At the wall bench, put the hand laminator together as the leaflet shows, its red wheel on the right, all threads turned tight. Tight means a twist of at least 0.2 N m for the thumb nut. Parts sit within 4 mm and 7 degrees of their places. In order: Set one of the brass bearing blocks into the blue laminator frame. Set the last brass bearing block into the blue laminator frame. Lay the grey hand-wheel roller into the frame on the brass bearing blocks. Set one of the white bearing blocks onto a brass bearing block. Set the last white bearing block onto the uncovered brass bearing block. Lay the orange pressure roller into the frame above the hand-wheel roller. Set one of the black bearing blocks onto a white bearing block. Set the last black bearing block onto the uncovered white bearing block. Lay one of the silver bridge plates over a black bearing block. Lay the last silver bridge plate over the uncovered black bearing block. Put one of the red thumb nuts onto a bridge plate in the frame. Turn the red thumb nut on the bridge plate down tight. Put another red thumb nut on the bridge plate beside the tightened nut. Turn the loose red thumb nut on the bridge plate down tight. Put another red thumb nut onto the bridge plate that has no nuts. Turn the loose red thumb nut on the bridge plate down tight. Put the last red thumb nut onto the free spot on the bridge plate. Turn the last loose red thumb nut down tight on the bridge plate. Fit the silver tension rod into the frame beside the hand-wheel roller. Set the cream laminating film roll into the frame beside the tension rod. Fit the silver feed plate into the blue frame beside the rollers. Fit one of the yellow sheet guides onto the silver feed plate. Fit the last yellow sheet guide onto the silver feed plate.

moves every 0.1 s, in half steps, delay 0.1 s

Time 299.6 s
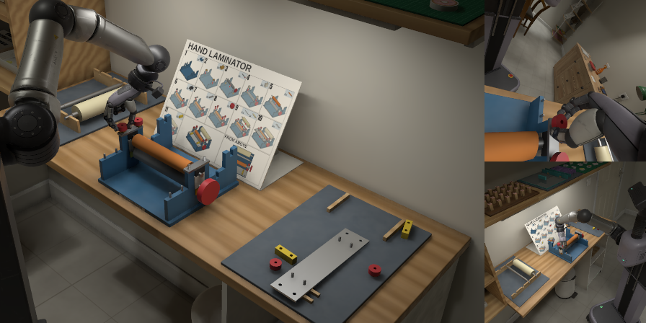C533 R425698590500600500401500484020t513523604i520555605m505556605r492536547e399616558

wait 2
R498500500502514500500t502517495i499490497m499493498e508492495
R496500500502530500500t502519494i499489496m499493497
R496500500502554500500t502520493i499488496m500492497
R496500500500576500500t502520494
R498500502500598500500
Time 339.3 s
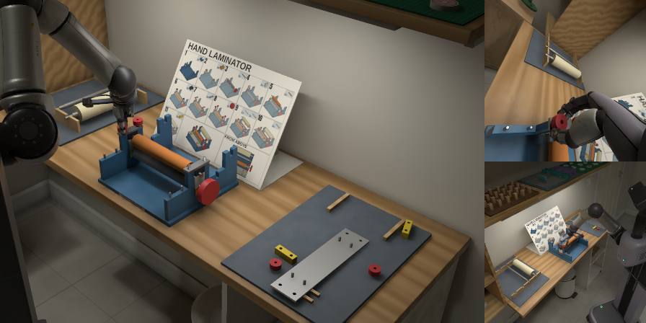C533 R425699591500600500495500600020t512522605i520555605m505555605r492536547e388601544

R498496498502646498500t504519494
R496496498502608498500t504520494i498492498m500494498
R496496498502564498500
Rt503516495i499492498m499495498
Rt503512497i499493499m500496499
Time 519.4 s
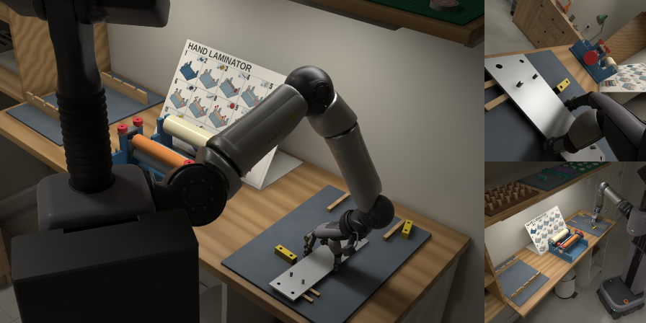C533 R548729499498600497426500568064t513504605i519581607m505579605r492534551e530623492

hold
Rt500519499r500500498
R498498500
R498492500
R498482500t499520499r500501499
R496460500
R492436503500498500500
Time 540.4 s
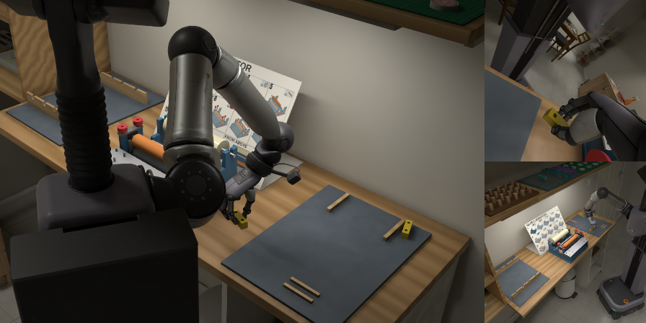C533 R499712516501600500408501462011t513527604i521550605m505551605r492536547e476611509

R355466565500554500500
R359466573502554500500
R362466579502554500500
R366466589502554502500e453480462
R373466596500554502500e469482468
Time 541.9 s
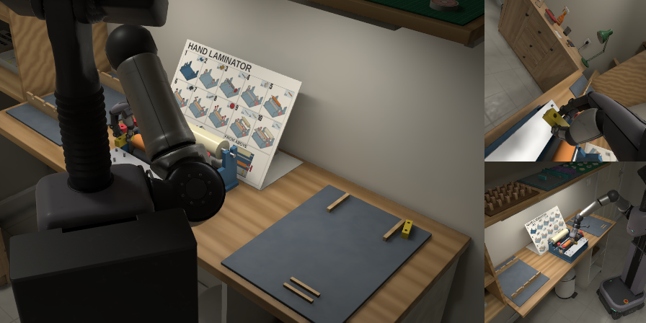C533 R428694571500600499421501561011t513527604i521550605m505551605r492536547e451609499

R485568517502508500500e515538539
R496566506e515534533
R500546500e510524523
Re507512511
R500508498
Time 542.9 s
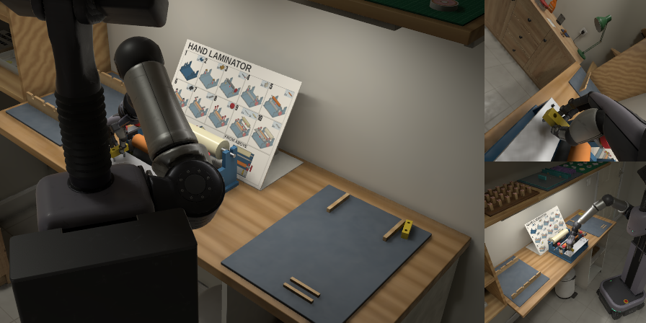C533 R424706577500600500426500567011t513527604i521550605m505551605r492536547e453616506

R500502498500502502500
R500504500502506502500
R500506500
R500506498
R500506498
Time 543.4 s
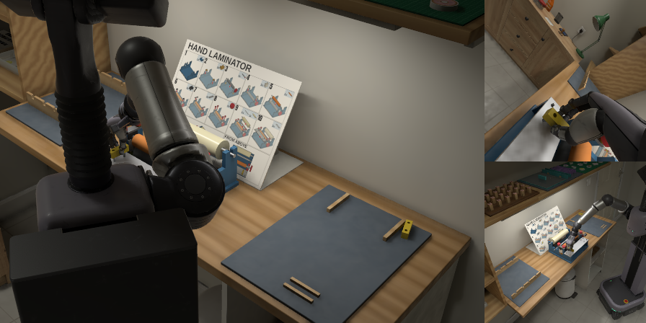C533 R424707577499600500427499569011t514527604i520550605m505551605r492536547e454617506

R500506496
R500506498
R500506498
hold
R498502498
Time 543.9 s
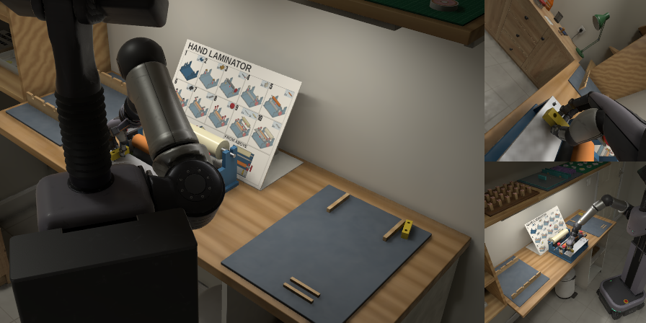C533 R424708577499600500428499569011t514527604i520550605m505551605r492536547e454617507

hold
hold
R498506498
R498512498
R500512498
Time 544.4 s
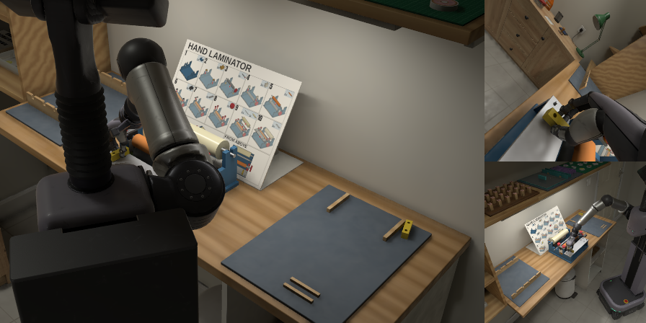C533 R424709577500600500427499569011t514527604i520550605m505551605r492536547e454618507

R500508498
hold
hold
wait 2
Rt501512497i498493498m500495498
Rt500504499i499498499m500498499
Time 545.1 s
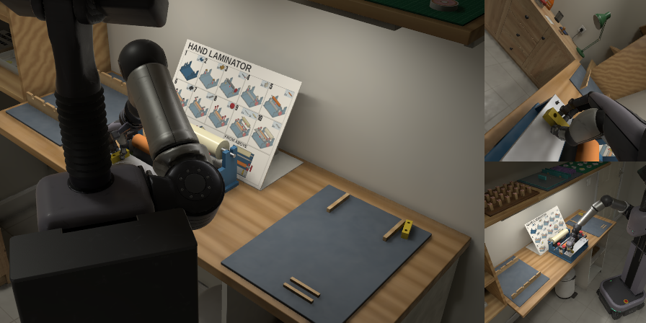C533 R424710577499600501427499569013t513526605i520551606m506551605r492536547e455618508

Rt500499500i500501500m500501500
Rt500498500i501502500m500502500
Rt500497500i500503500m500503500
Rt500496500i500504500m500504500
Rt500495500i500507500m500506500r500499504
Rt500497500i500505500
Rr500499504
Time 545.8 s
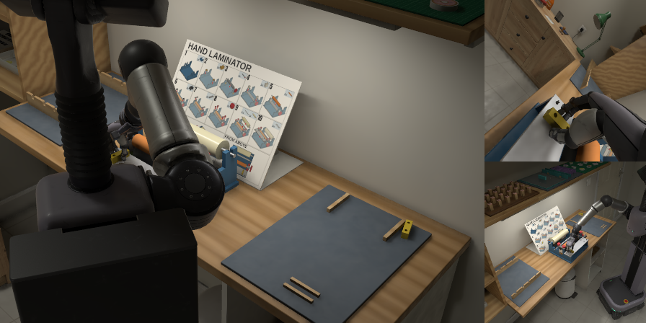C533 R424711577500600500427499569024t513521605i520557606m506557605r492535548e455619508

Rr500499505
hold
Rr500499504
Rr500500502
hold
hold
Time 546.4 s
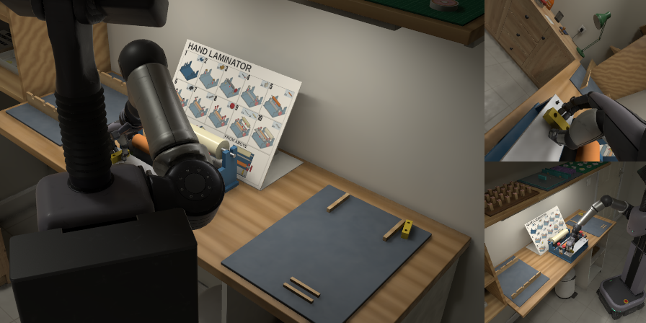C533 R424711577499600501427499569026t513520605i520558606m506559605r492534555e455618508

R498476498
R500448498
R504408498500502500500
R518382497500506500500
R554388494500518500500
R596412493500532498500e521436456
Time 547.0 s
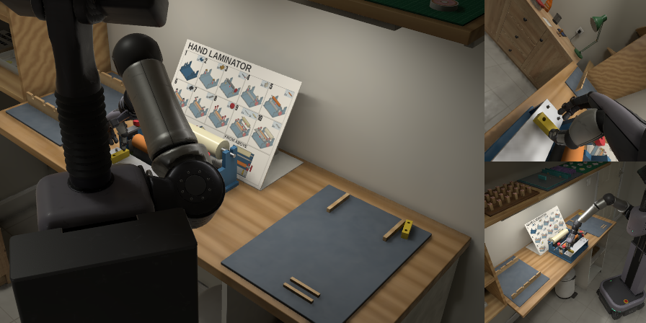C533 R425700577499600501428499569026t513520605i520558606m506559605r492534555e453613503

R632450492500542498500
R654478492500548500500
R662498491498552500500
R664506489498554500500
R662508489500554498500e560480499
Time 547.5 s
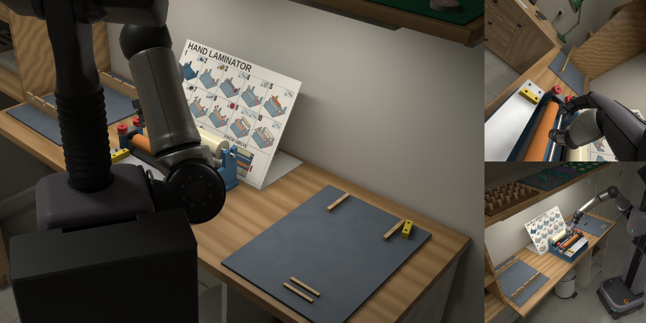C533 R448689576499600501448499586026t513520605i520558606m506559605r492534555e460603497

R662508489500554498500e564484501
R664508489500552498500
R664508489500552500500
R664510489500552500500
R662510489500554498500
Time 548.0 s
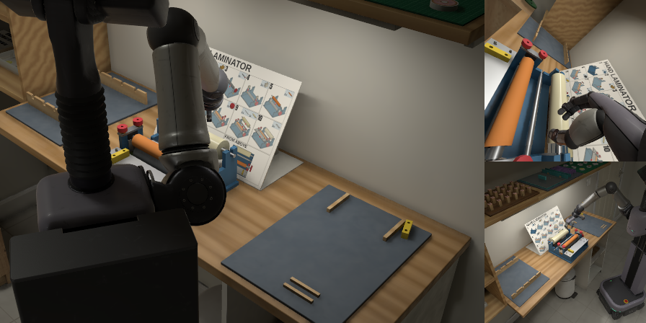C533 R480691574499600500482500598026t513520605i520558606m506559605r492534555e472600497

R660510490500552498500e543512517
R654508490500550498500e540516521
R630504492500542498500e534516519
R600504492500534498500
R560502493
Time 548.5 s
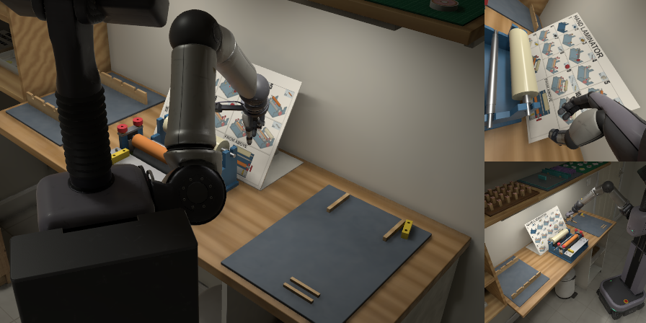C533 R511693572500600500515500599026t513520605i520558606m506559605r492534555e480602501

hold
R510498497
R502498498500502500500
hold
hold
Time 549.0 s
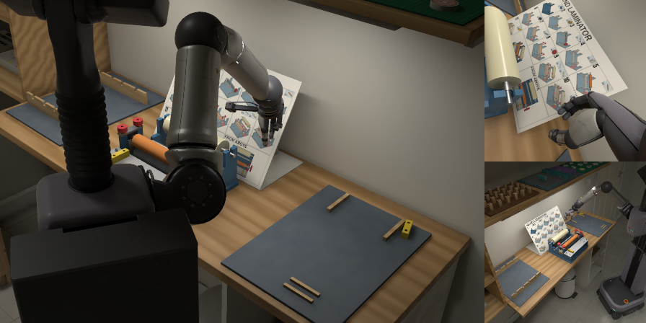C533 R519694572500600500524500597026t513520605i520558606m506559605r492534555e482603502

hold
hold
B496494495
B489483486
B480471476
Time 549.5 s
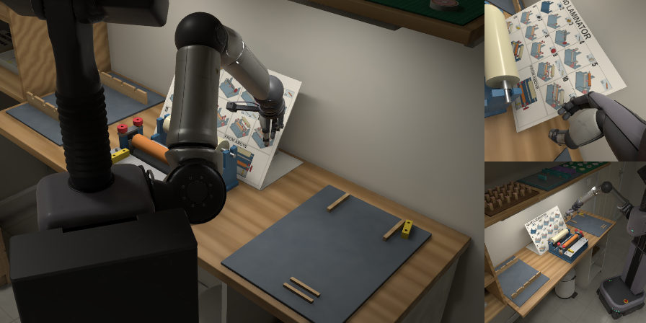C533 R521694571500600500526500597026t513520605i520558606m506559605r492534555e483603502

B472461468
B466454462
B463449458
B462448457
B464450458
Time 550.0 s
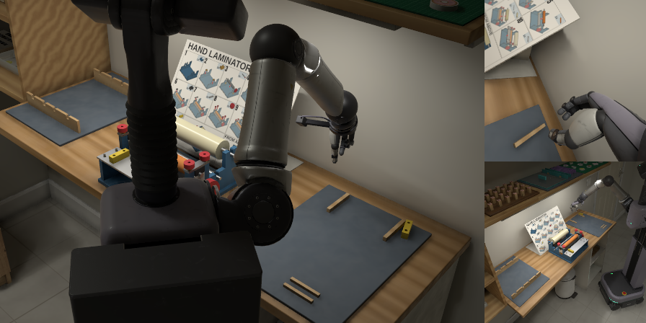C533 R565694551500600500538500593026t513520605i520558606m506559605r492534555e515603489

B468456463
B474464469
B481474478
B489485487
hold
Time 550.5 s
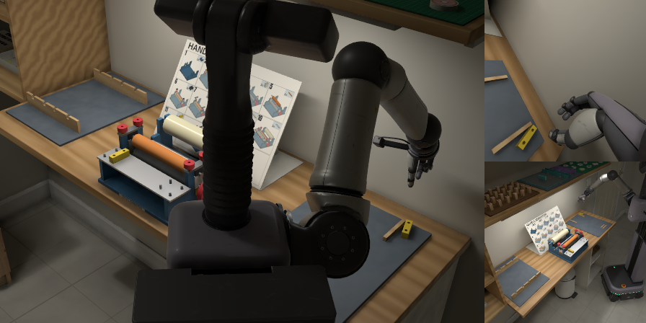C533 R601694529500600500548500588026t513520605i520558606m506559605r492534555e547603472

hold
hold
hold
hold
hold
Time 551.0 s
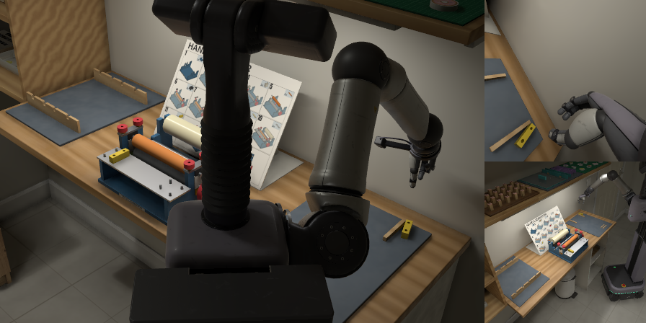C533 R601694529500600500548500588026t513520605i520558606m506559605r492534555e548603471

hold
hold
hold
Rt499497501i499505501m499497498
Rt499488502i497515502m499486489
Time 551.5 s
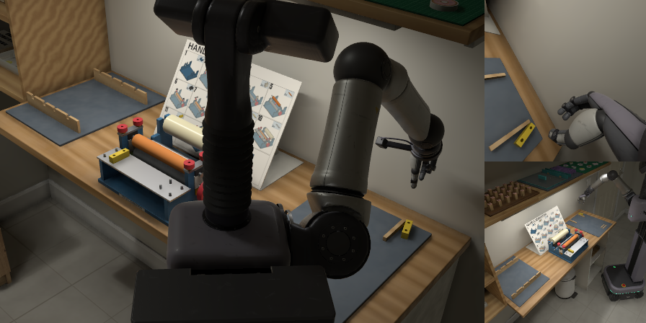C533 R602694529500600500548500588026t513520605i520558606m506559605r492534555e549603471

Rt500477500i496524500m499478472
Rt500474498i494525497m500483468
Rt501480497i495517496m500492473
Rm501499483
Rt500496499
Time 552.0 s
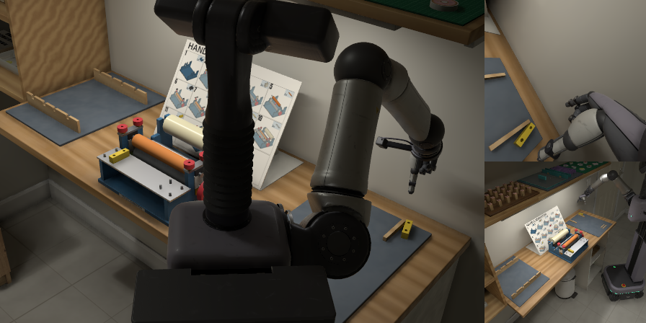C533 R602694529500600500548500588058t513492604i514588604m505537569r492534555e549603471

Rm500500495
R498500498t500503501i500491502
R500512498t500511501i500490502
R500530498i500491501
R502554496t500505501i500492501
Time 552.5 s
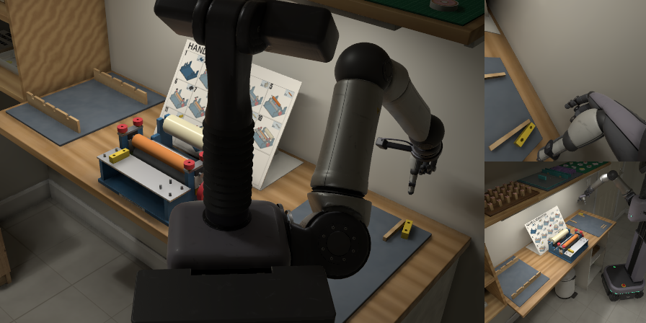C533 R602695529500600500548500588050t513496605i513581605m505537562r492534555e549603470

R504572496t500516502i501479500m500500498r500500498e557528506
R504584494t500504500i500495500m501500500r499500500e538544525
R504588494500502500500t500516500i500488500m500500498r500500498
R502576496t500492499i499510500m500500501r500500501
R502560498t499493499i499510500
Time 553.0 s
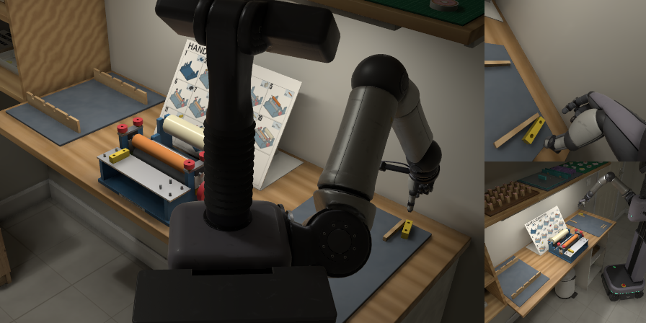C533 R603709528500600500548501588029t513510606i513566606m505537561r492534554e557609473

R502536498t500490499
Ri500505499
hold
hold
hold
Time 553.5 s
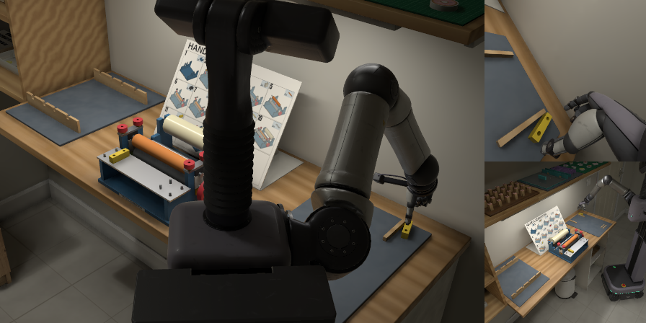C533 R603716528500600500549500587045t513500605i513578605m505537562r492534555e555615479

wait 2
R496516500500494500500
R494534500500488500500
R494550500500486500500
R496554502500488500500
R496552500
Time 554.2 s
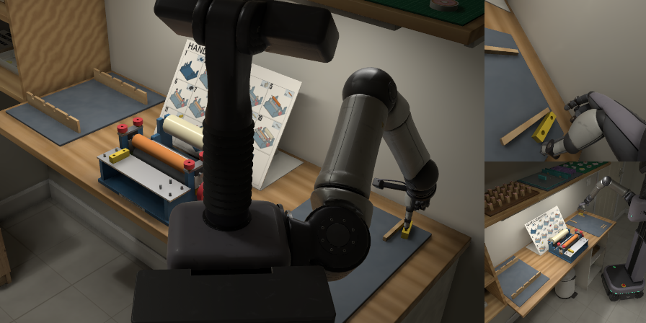C533 R603720528500600500545500589045t513500605i513578605m505537562r492534555e555619481

R496544498
R496530498
R498516498
hold
hold
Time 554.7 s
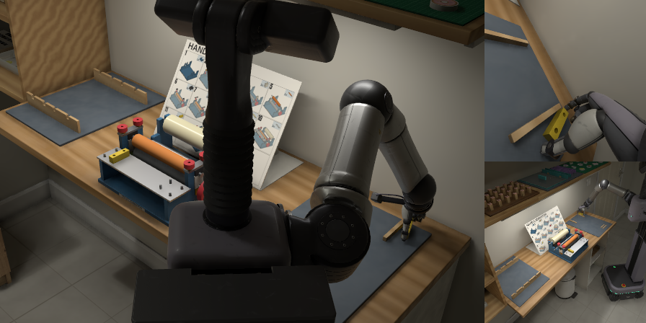C533 R603728529500600500542500591045t513500605i513578605m505537562r492534555e555626484

hold
hold
Rt500507500i500492500
Rt500510500i500488500
Rt500510500i500489500
Rt500509500
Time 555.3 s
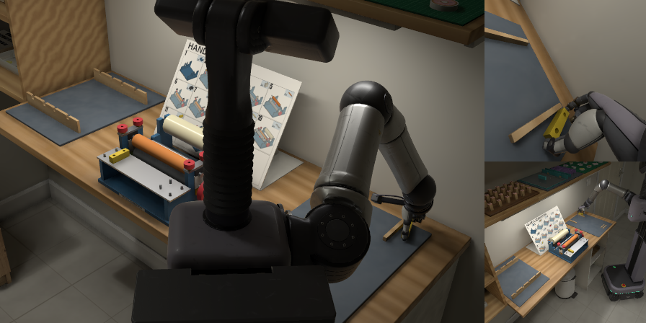C533 R603728529500600500542500591035t513506605i513570605m505537562r492534555e555626484

Rt499500500i500498500
Rt500504500i501493500m500500498r500500498
Rt501509500i501488499m500500497
Ri501489499r500500497
Rt501512499i501489498m500500497
Ri501489499r500500498
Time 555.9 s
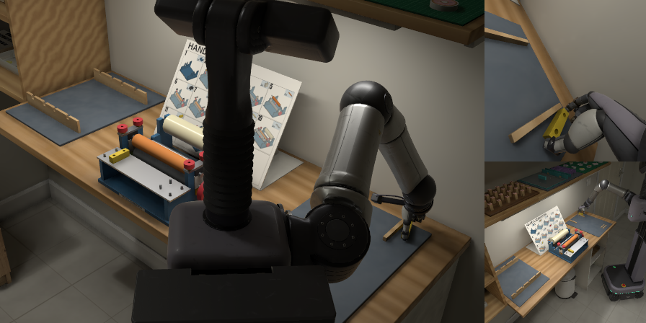C533 R603728529500600500542500591034t513506605i513568606m505537560r492534553e555626484

Rm500500497r500500498
Rr500500498
hold
Rm500500498r500500498
hold
R502496494
R505496488m500500498r500501498
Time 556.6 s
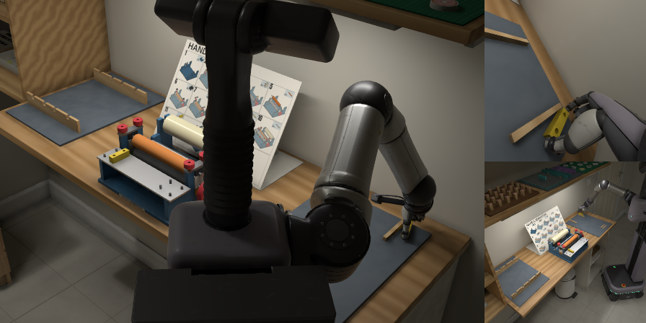C533 R603728529500600500542500591034t513507605i513569605m505537555r492534549e555626484

R510496479
R512498475
R510500477
Rm500501499r500501499
hold
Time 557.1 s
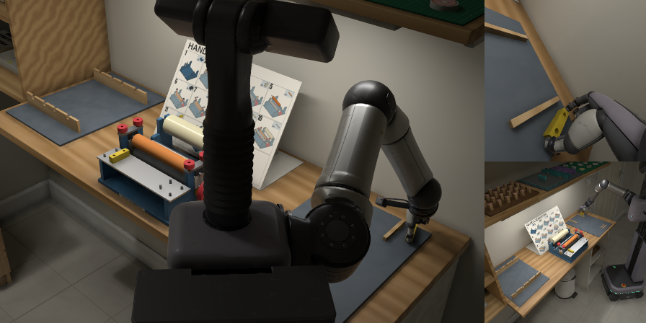C533 R605728525500600500542500591034t513507605i513569605m505537553r492535547e556625484

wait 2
Rt500506500i500494500
Rt499500500i500499500
Rt500498500i500501500
Rt500497500i500503500
Rt500496500i500504500
Rt500496500i500506500m500499503r500499502
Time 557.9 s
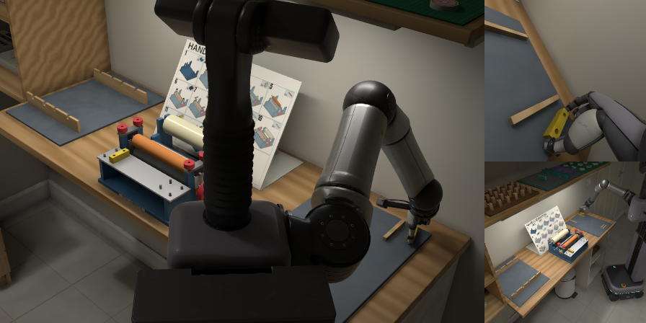C533 R605728525500600500542500591037t513505605i513570606m505538552r492536546e557625483

Rt500498500m500499506r500498505
Rm500498506r500498505
Rm500499506r500499505
Rm500500504r500500504
Rm500500503r500500504
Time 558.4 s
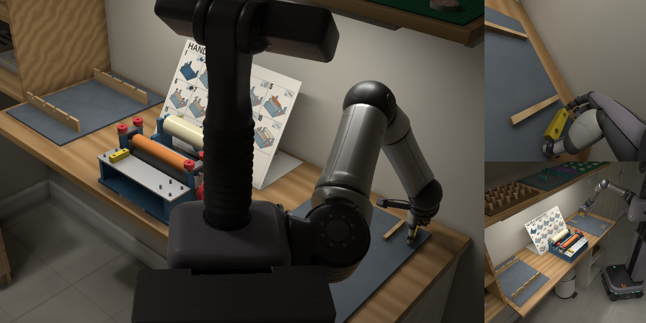C533 R605728525500600500542500591042t513502605i513576606m505536559r492534552e557625483

hold
Rm500500501
hold
hold
R500482498
R500466498
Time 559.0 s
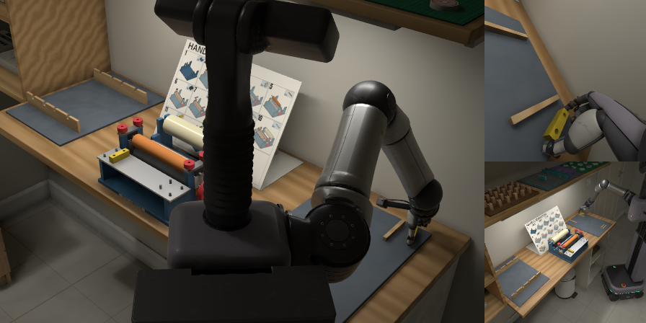C533 R605728525500600500542500591042t513502605i513576606m505536562r492534556e557625483

R500452498
R498450498
R498462498
hold
hold
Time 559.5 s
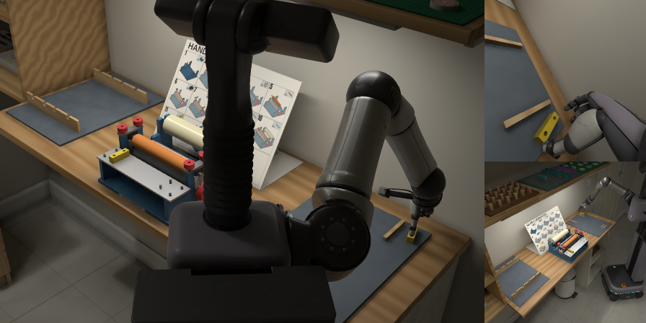C533 R605721525500600500542500591042t513502605i513576606m505536562r492534556e557619480

hold
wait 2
Rt500499500i501502500m500500504
Rt500495500i503507500m499504519
Rt500491499i505510499m499524537
Rt500490499i505509499m500544538
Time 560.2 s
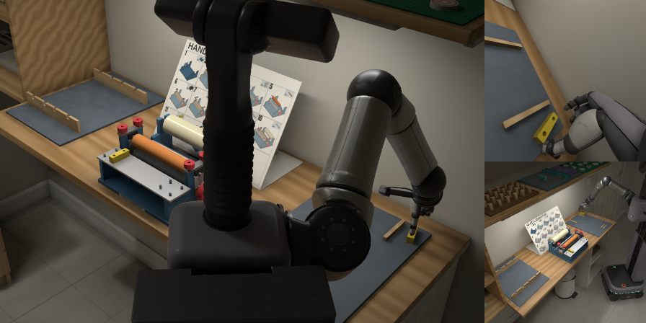C533 R605720525500600500542500591045t513500605i514579606m505536568r492534556e557618480

Rt500492499i503506499m501545524
Ri503504499m501534507
Rm501517500
hold
hold
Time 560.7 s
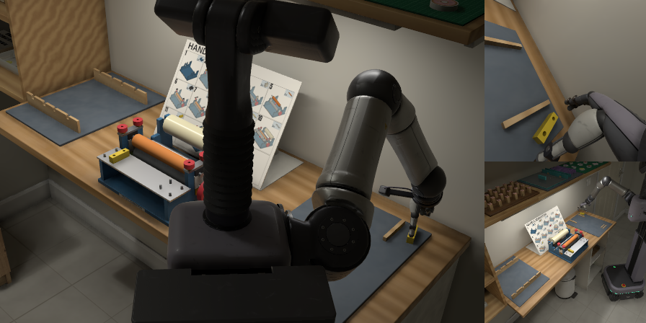C533 R605720525500600500542500591081t513490603i519588605m505587605r492534556e557618480

hold
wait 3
R498492500500486500500t500511501i500494500m500493500e504500498
R498486500500470500500t500516501i500489500m500488500e515496493
R498478500500450500500t500515501i500489500m500488500
R498472498500434500500t500512500i500490500m500488500
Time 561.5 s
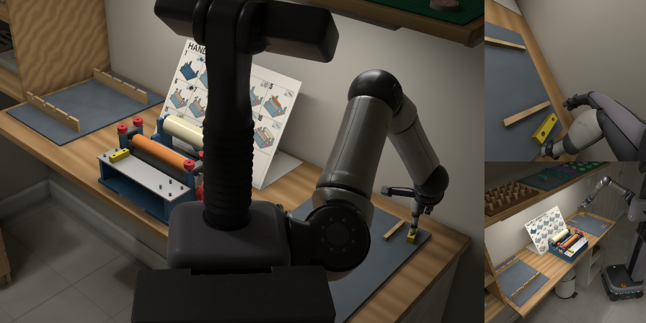C533 R605719525500600500534500594066t513501605i520579606m505581605r492534556e558618480

R498468498500424500500t500513500i500488500m500488500
R498464498500418500500t500512500i500488500m500488500
R498464498500416500500t500506500i500489500m500488500
R498464496500416500500t500503500i500495500m500495500
R498466496500416500500t500502500i500497500m500495500
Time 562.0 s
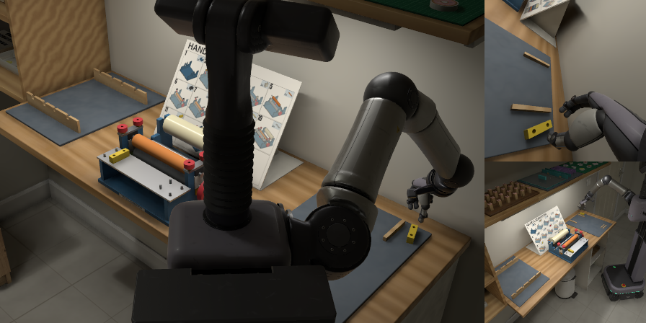C533 R605714525500600500489500599037t513516605i520564605m505565605r492534556e564618477

R498466496500416500500t500509498i500495499m500496499r500500499
R498466498500416500500t500502500i500499500m500498500r500501500
R498466498498418500500t501508498i500495499m500496499r500500499
R498470498498418500500t500497501i500502501m500501501r500500501
R498482498498420500500i500502500
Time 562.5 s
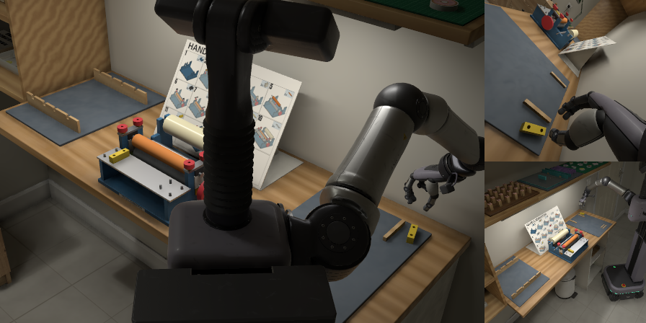C533 R605707525501600500433500574024t513522604i520558605m505559605r492534555e568623477

R498510498500432502500
R498540498500446502500i500501500m500501500
R498558496
R498560496500482500500
R498542498
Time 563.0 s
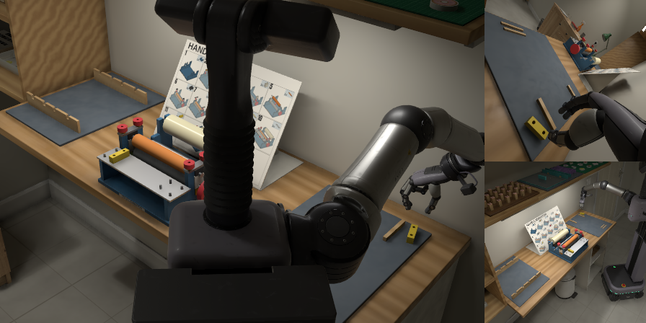C533 R605711525500600500410500543030t513518605i520561605m505561605r492534556e573635479

hold
hold
hold
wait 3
R496514496
R496532496
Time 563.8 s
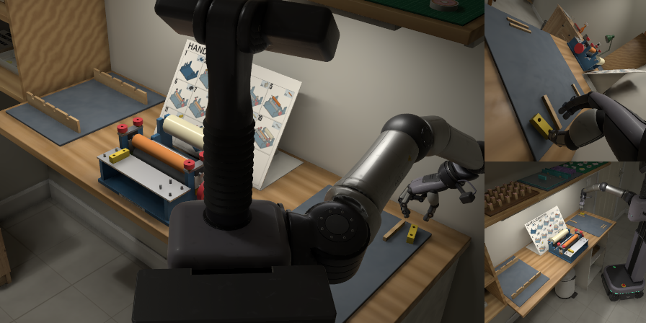C533 R605716525500600500409500541030t513518605i520561605m505561605r492534556e574639479

R494548496
R496556496
R496554498
R498546498
R498532496
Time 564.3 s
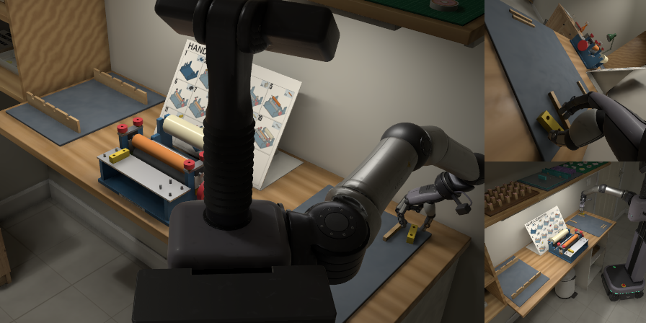C533 R604724525500600500409500541030t513518605i520561605m505561605r492534556e575645480

hold
hold
hold
hold
Rt500506500i500494500m500495500
hold
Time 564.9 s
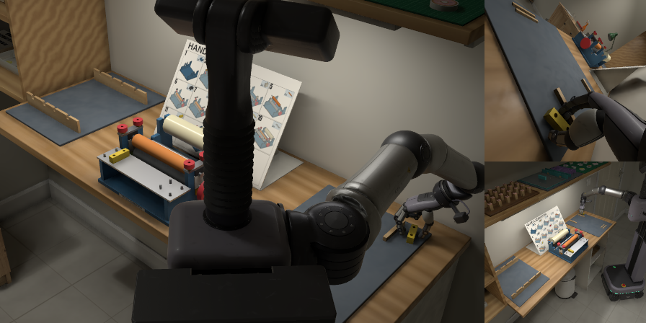C533 R604728524500600500409500541030t513518605i520561605m505561605r492534556e575648480

Rt500506500i500494500m500495500
Rt500505500i500494500m500495500
Rt500505500i500494500m500495500
Rt500505500i500494500m500495500
Rt500501500i500499500m500495500
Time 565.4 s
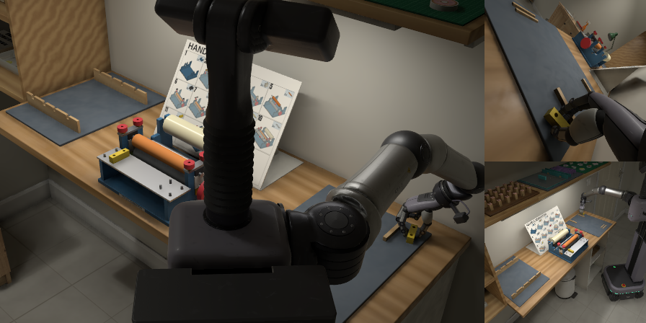C533 R604728524500600500409500541015t513526605i520552606m505553605r492534556e575648480

Rt500505499i500497499m500498499r500500499
Rt501511497i499495498m500497498r500500498
Rt501516494i499492497m499495497r500500497
Rt502516494m499494497
Rt502516494i498491497m499493497r500500498
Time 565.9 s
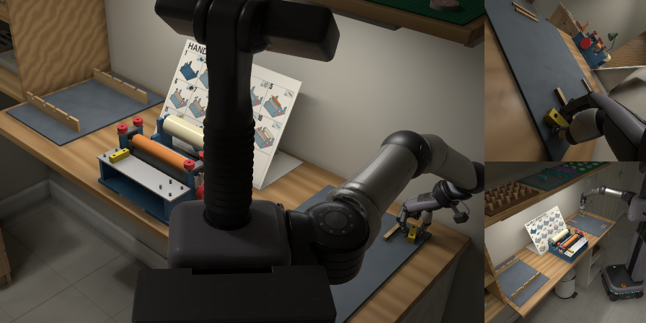C533 R604728524500600500409500541012t512527605i520551606m506552605r492534554e575648480

Rt502515495r500500498
Rr500500498
Rr500500498
hold
Rr500500498
R498486500
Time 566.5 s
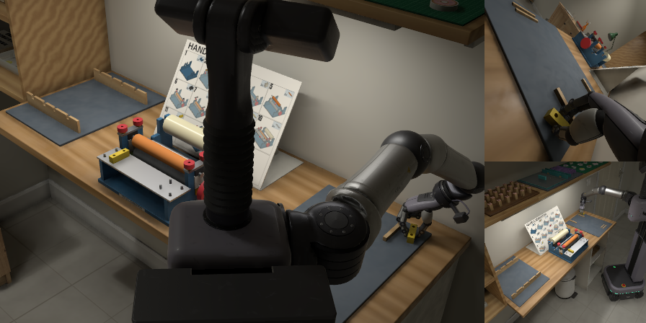C533 R604728524500600500409500541011t512527604i520551606m505552605r492534551e575648480

R498464500e506474496
R490430499500504500500r500501498
R475396494500510500500
R447378486500520500500
R414378479500532500500
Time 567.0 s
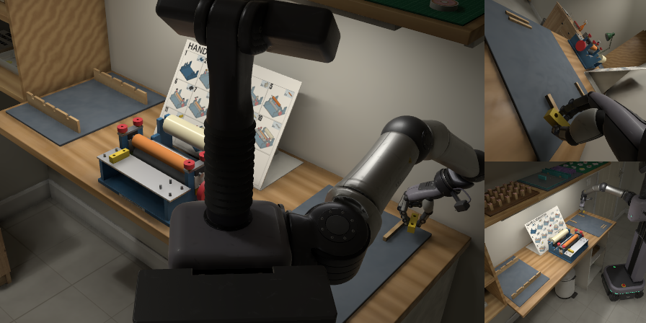C533 R603718524500600500410500544011t512527604i520551606m505552605r492535548e574640479

R389388470500544500500m500493497r500501499
R373398464500552500500
R367406462500554500500
R365412460498554500500
R379424463498550500500e379404435
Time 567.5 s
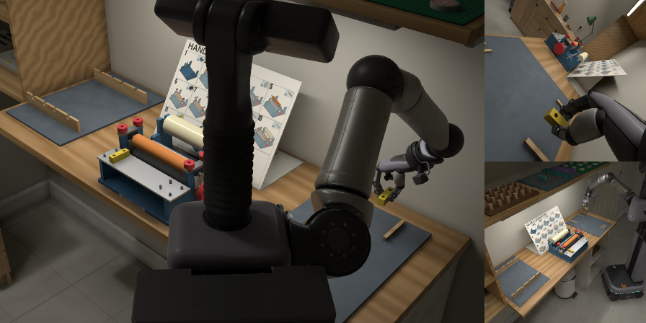C533 R581697520500600501427499568011t512527604i520551606m505551605r492536547e555610474

R401440470498542500500
R432460477498528500500
R461478487498516500500
hold
R492496499
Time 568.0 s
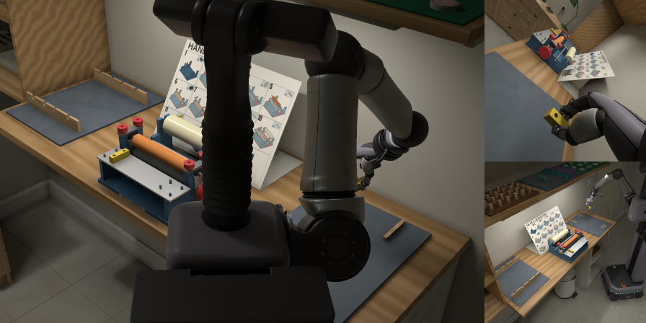C533 R565688515501600500445500583011t512527604i520551606m505551605r492536547e536596465

hold
hold
B500501500
B503506503
B507515507
B512526512
